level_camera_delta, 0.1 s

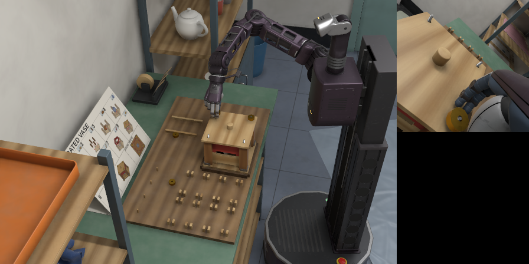R 24 1280 1542, 0 100 1, -28 1 -96, 33, tips 12 17 104, 20 62 106, 5 62 105, -8 34 55, -18 33 49. Base. Camera 1468, -3 67 74, 100 4 0

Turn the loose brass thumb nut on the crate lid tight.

R500501501500447500501t500500500l500499501 B500500500
